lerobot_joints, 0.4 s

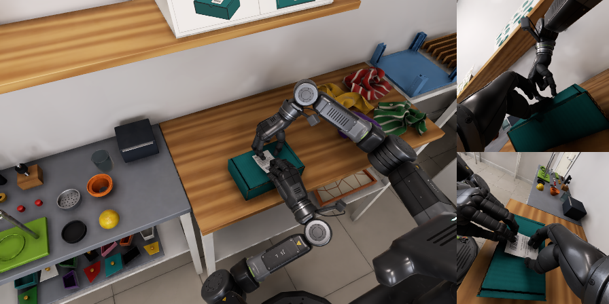R joints 87 22 -58 65 100 -88 -30, 560 -59 84, -23 5 -97, 23 97 0, 27, tips 15 26 124, 24 68 125, 6 68 125, -10 40 66, -22 39 60. L joints 49 6 -71 118 -50 -91 62, 495 -43 98, 87 3 -50, -50 -1 -87, 13, tips 15 -33 124, 23 -61 125, 6 -61 125, -9 -40 66, -21 -39 60. Torso joints 203. Base. Camera 135 305 833, 53 -27 -81, -44 -90 1
{"right_j1.pos": 87.2, "right_j2.pos": 21.5, "right_j3.pos": -57.6, "right_j4.pos": 65.0, "right_j5.pos": 100.2, "right_j6.pos": -88.0, "right_j7.pos": -30.2, "right_grip.pos": 29, "right_thumb_x.pos": 14.8, "right_thumb_y.pos": 25.6, "right_thumb_z.pos": 124.0, "right_index_x.pos": 23.9, "right_index_y.pos": 68.1, "right_index_z.pos": 125.5, "right_middle_x.pos": 6.1, "right_middle_y.pos": 67.9, "right_middle_z.pos": 125.2, "right_ring_x.pos": -9.6, "right_ring_y.pos": 40.4, "right_ring_z.pos": 65.7, "right_little_x.pos": -21.6, "right_little_y.pos": 38.8, "right_little_z.pos": 59.5, "left_j1.pos": 49.5, "left_j2.pos": 6.2, "left_j3.pos": -71.3, "left_j4.pos": 118.0, "left_j5.pos": -50.1, "left_j6.pos": -90.6, "left_j7.pos": 61.7, "left_grip.pos": 14, "left_thumb_x.pos": 15.2, "left_thumb_y.pos": -32.6, "left_thumb_z.pos": 124.1, "left_index_x.pos": 23.3, "left_index_y.pos": -61.3, "left_index_z.pos": 125.4, "left_middle_x.pos": 6.2, "left_middle_y.pos": -60.9, "left_middle_z.pos": 124.8, "left_ring_x.pos": -9.5, "left_ring_y.pos": -40.2, "left_ring_z.pos": 65.8, "left_little_x.pos": -20.9, "left_little_y.pos": -38.9, "left_little_z.pos": 59.9, "t1.pos": 202.8, "forward.pos": 0.0, "left.pos": 0.0, "turn_left.pos": 0.0}

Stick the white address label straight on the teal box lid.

{"right_j1.pos": 86.9, "right_j2.pos": 21.3, "right_j3.pos": -58.2, "right_j4.pos": 64.4, "right_j5.pos": 99.8, "right_j6.pos": -88.2, "right_j7.pos": -30.4, "right_grip.pos": 36, "right_thumb_x.pos": 15.0, "right_thumb_y.pos": 25.5, "right_thumb_z.pos": 124.0, "right_index_x.pos": 24.0, "right_index_y.pos": 67.9, "right_index_z.pos": 125.2, "right_middle_x.pos": 5.4, "right_middle_y.pos": 82.8, "right_middle_z.pos": 130.1, "right_ring_x.pos": -9.9, "right_ring_y.pos": 39.9, "right_ring_z.pos": 65.4, "right_little_x.pos": -21.3, "right_little_y.pos": 39.3, "right_little_z.pos": 59.4, "left_j1.pos": 48.7, "left_j2.pos": 7.5, "left_j3.pos": -69.3, "left_j4.pos": 123.8, "left_j5.pos": -44.9, "left_j6.pos": -92.4, "left_j7.pos": 57.5, "left_grip.pos": 14, "left_thumb_x.pos": 15.2, "left_thumb_y.pos": -32.6, "left_thumb_z.pos": 123.8, "left_index_x.pos": 23.3, "left_index_y.pos": -61.4, "left_index_z.pos": 125.4, "left_middle_x.pos": 6.1, "left_middle_y.pos": -60.2, "left_middle_z.pos": 124.8, "left_ring_x.pos": -9.5, "left_ring_y.pos": -40.2, "left_ring_z.pos": 65.3, "left_little_x.pos": -20.7, "left_little_y.pos": -38.8, "left_little_z.pos": 60.0, "t1.pos": 202.2, "forward.pos": 0.1, "left.pos": 0.0, "turn_left.pos": 0.0}
